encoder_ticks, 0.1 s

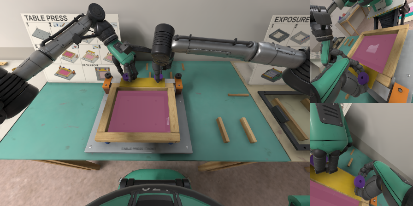R joints 96 28 -90 106 51 -85 85, 528 -14 103, -1 0 -100, 100 -9 -1, 35, tips 15 22 125, 24 72 125, 6 72 125, -10 43 56, -22 42 51. L joints 80 31 -61 68 105 -100 -86, 530 125 101, 1 1 -100, 56 83 1, 35, tips 15 -22 124, 24 -73 126, 7 -73 126, -10 -43 56, -22 -42 51. Torso joints 223. Base. Head 0 46. Camera 143 0 442, 58 0 -82, 0 -100 0
3136,2368,1021,3250,2625,1079,3011,35,15,22,125,24,72,125,6,72,125,-10,43,56,-22,42,51,2955,2396,1350,2825,3238,911,1075,35,15,-22,124,24,-73,126,7,-73,126,-10,-43,56,-22,-42,51,223,0,0,2048,2049,2575

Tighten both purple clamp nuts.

3133,2455,1027,3270,2701,1281,2702,40,14,18,125,24,75,125,6,76,125,-10,43,58,-21,42,51,2901,2505,1378,2991,3202,1091,1359,40,15,-18,124,24,-76,125,6,-76,126,-10,-43,57,-22,-41,52,223,0,0,2048,2049,2574
